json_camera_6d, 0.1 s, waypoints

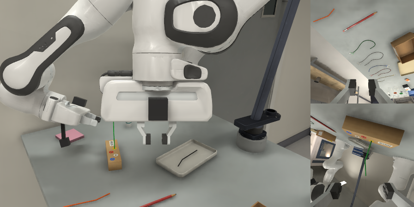R -187 53 794, 94 32 11, -10 -4 99, 75. L 2 64 482, -1 99 17, 100 0 4, 22. Camera 476, 1 -93 -37
{"right": {"position": [-0.187, 0.053, 0.794], "rotation": [-0.325, 0.946, 0.007, -0.102, -0.042, 0.994], "gripper": 0.075}, "left": {"position": [0.002, 0.064, 0.482], "rotation": [-0.043, -0.165, 0.985, 0.999, 0.001, 0.044], "gripper": 0.022}}

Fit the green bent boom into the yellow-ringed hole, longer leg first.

{"right": {"position": [-0.227, 0.017, 0.781], "rotation": [-0.321, 0.947, 0.012, -0.098, -0.046, 0.994], "gripper": 0.080}, "left": {"position": [0.002, 0.064, 0.482], "rotation": [-0.052, -0.165, 0.985, 0.999, -0.009, 0.052], "gripper": 0.022}}
